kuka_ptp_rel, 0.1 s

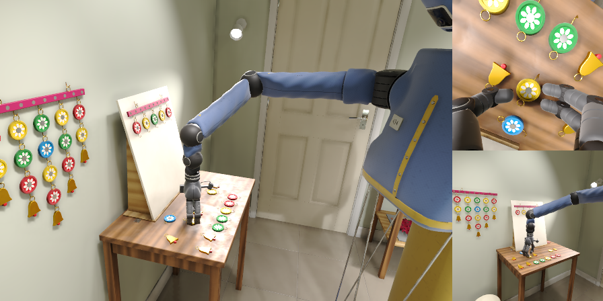R joints 86 38 -109 90 -68 -3 46, 796 -255 22, -1 0 -100, -11 99 1, 47, tips 0 -35 158, 15 34 160, -15 34 160. Torso joints 763. Base. Camera 770 806 720, -9 -93 -35, -100 7 6

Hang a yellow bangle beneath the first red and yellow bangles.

PTP_REL {A1 -0.38, A2 -0.17, A3 -0.04, A4 -0.29, A5 0.27, A6 -0.20, A7 -0.11}
